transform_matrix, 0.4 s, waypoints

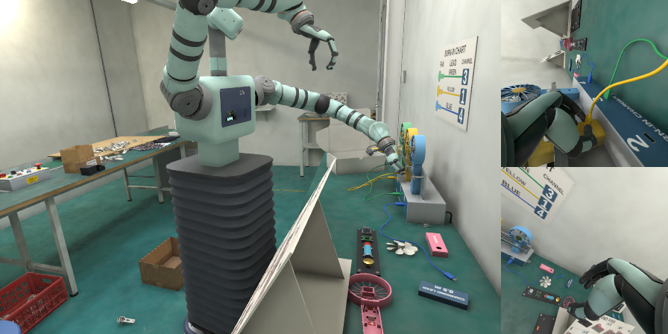R 431 -52 513, 0 0 -100, 99 -15 0, 35, tips 12 15 104, 18 63 106, 4 63 105. L 607 337 103, 59 14 -79, -23 97 0, 2, tips 15 -28 90, 15 -49 92, 6 -36 57. Base. Camera 761 -918 485, -55 79 -27, 83 55 -7
right matrix: 0.145 0.989 -0.004 0.431 0.989 -0.145 -0.005 -0.052 -0.005 -0.003 -1.000 0.513; gripper: 0.035; thumb: 0.012 0.015 0.104; index: 0.018 0.063 0.106; middle: 0.004 0.063 0.105
left matrix: -0.774 -0.227 0.591 0.607 -0.179 0.974 0.139 0.337 -0.607 0.002 -0.795 0.103; gripper: 0.002; thumb: 0.015 -0.028 0.090; index: 0.015 -0.049 0.092; middle: 0.006 -0.036 0.057
base: 0.000 0.000 0.000

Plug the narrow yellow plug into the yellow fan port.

right matrix: 0.145 0.989 -0.006 0.431 0.989 -0.145 0.005 -0.053 0.005 -0.006 -1.000 0.513; index: 0.018 0.062 0.106
left matrix: -0.772 -0.244 0.587 0.603 -0.194 0.970 0.149 0.336 -0.606 0.001 -0.796 0.102; gripper: 0.001; thumb: 0.017 -0.046 0.079; index: 0.019 -0.030 0.078; middle: 0.006 -0.037 0.055
